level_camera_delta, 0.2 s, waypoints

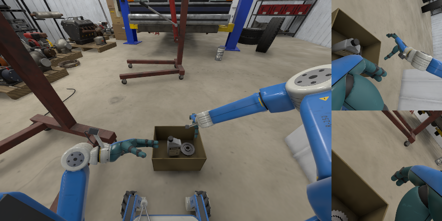R 181 570 464, 5 100 2, -2 -2 100, 96, tips 15 -27 114, 22 121 115, 4 122 116. L -57 371 205, 97 -12 -23, -25 -64 -72, 96, tips 15 12 123, 21 -106 124, 4 -106 125. Base. Head 0 42. Camera 871, 0 67 74, 100 0 0

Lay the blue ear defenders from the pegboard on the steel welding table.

R500500500t500500500i500500500m500501499 L500499501 B500500500
